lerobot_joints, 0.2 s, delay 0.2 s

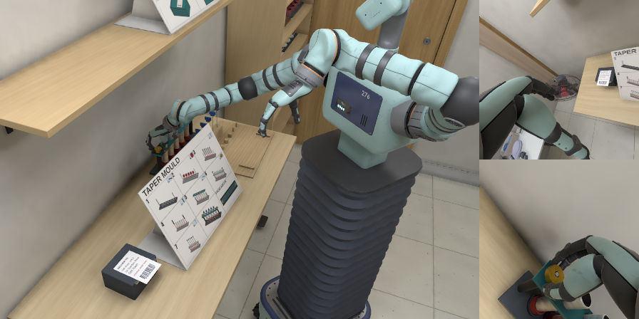R joints 27 47 -19 74 44 -80 78, 532 -478 127, 0 -1 -100, 75 -66 0, 29, tips 12 18 105, 21 59 105, 5 61 105. L joints 123 64 -86 109 122 -96 101, 438 113 552, 0 0 -100, -100 0 0, 81, tips 13 10 103, 18 -89 104, 3 -90 105. Torso joints 430. Base. Camera 949 742 1067, -43 -67 -61, -86 51 5
{"right_j1.pos": 26.8, "right_j2.pos": 46.9, "right_j3.pos": -19.3, "right_j4.pos": 73.9, "right_j5.pos": 44.0, "right_j6.pos": -79.8, "right_j7.pos": 78.2, "right_grip.pos": 36, "right_thumb_x.pos": 11.6, "right_thumb_y.pos": 18.3, "right_thumb_z.pos": 104.5, "right_index_x.pos": 20.6, "right_index_y.pos": 59.2, "right_index_z.pos": 104.9, "right_middle_x.pos": 5.1, "right_middle_y.pos": 61.0, "right_middle_z.pos": 105.3, "left_j1.pos": 123.0, "left_j2.pos": 64.0, "left_j3.pos": -85.6, "left_j4.pos": 108.7, "left_j5.pos": 122.0, "left_j6.pos": -95.6, "left_j7.pos": 100.7, "left_grip.pos": 100, "left_thumb_x.pos": 12.7, "left_thumb_y.pos": 10.3, "left_thumb_z.pos": 103.3, "left_index_x.pos": 17.8, "left_index_y.pos": -89.0, "left_index_z.pos": 104.3, "left_middle_x.pos": 3.4, "left_middle_y.pos": -89.5, "left_middle_z.pos": 105.2, "t1.pos": 429.9, "forward.pos": 0.0, "left.pos": 0.0, "turn_left.pos": 0.0}

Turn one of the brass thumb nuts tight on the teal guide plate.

{"right_j1.pos": 26.6, "right_j2.pos": 55.3, "right_j3.pos": -22.5, "right_j4.pos": 65.9, "right_j5.pos": 79.1, "right_j6.pos": -54.3, "right_j7.pos": 7.5, "right_grip.pos": 32, "right_thumb_x.pos": 12.7, "right_thumb_y.pos": 21.9, "right_thumb_z.pos": 104.5, "right_index_x.pos": 19.5, "right_index_y.pos": 57.0, "right_index_z.pos": 104.9, "right_middle_x.pos": 5.1, "right_middle_y.pos": 58.1, "right_middle_z.pos": 105.0, "left_j1.pos": 122.9, "left_j2.pos": 63.9, "left_j3.pos": -85.6, "left_j4.pos": 108.6, "left_j5.pos": 121.9, "left_j6.pos": -95.5, "left_j7.pos": 100.6, "left_grip.pos": 100, "left_thumb_x.pos": 12.7, "left_thumb_y.pos": 10.3, "left_thumb_z.pos": 103.3, "left_index_x.pos": 17.8, "left_index_y.pos": -89.0, "left_index_z.pos": 104.3, "left_middle_x.pos": 3.4, "left_middle_y.pos": -89.5, "left_middle_z.pos": 105.2, "t1.pos": 429.9, "forward.pos": -0.1, "left.pos": 0.0, "turn_left.pos": 0.0}
